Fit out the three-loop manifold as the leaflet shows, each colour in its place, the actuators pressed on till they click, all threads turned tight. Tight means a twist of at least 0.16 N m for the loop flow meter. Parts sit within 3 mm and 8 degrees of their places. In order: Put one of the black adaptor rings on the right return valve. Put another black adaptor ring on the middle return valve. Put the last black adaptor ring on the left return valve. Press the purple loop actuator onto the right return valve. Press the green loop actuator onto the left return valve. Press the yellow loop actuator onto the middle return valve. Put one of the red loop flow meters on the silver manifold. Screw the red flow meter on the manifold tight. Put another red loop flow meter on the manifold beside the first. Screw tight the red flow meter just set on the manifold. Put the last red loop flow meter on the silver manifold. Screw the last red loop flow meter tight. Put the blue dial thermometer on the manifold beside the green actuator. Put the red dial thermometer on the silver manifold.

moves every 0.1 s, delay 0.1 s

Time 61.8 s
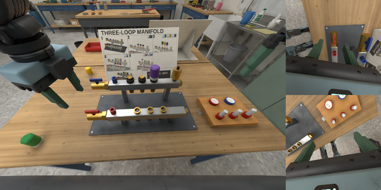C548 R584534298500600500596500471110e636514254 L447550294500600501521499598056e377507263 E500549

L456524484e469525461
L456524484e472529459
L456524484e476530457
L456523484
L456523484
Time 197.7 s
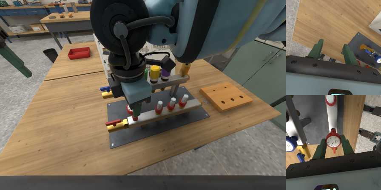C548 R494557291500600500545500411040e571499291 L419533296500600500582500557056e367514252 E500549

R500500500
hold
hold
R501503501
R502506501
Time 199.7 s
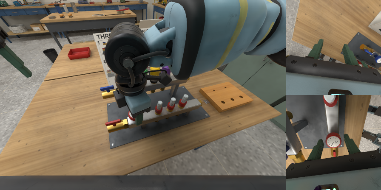C548 R495567291500600500545500411058e571505293 L419533296500600500582500557056e367514252 E500549

Re500505502
Re500511504
Re500517506
R500494500500499500500
R501482500500498500500
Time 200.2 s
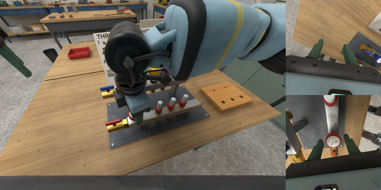C548 R495567291500600500545500411058e572509294 L419533296500600500582500557056e367514252 E500549

R507469499500496500500
R517460498500493500500e517480490
R526457497500492500500e524478487
R530457496500492500500
R531459496500492500500
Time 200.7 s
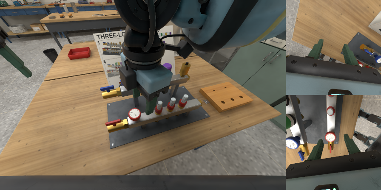C548 R503547290499600500554500416058e579502291 L419533296500600500582500557056e367514252 E500549

R531460496500492499500
R527466496500493499500
R520474497500494500500
R513484499
R505494500500499499500
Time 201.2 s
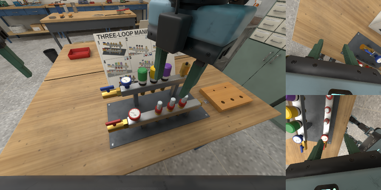C548 R517529288499600500565501424058e591497285 L419533296500600500582500557056e367514252 E500549

hold
hold
hold
hold
hold
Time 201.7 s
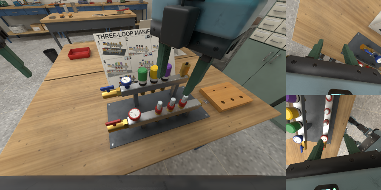C548 R518528288500600500565500424058e591496284 L419533296500600500582500557056e367514252 E500549

hold
hold
hold
hold
hold
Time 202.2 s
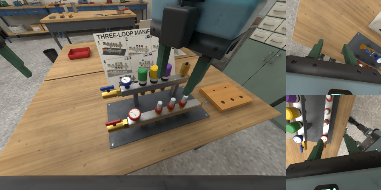C548 R518528288500600500565500424058e591496284 L419533296500600500582500557056e367514252 E500549

done
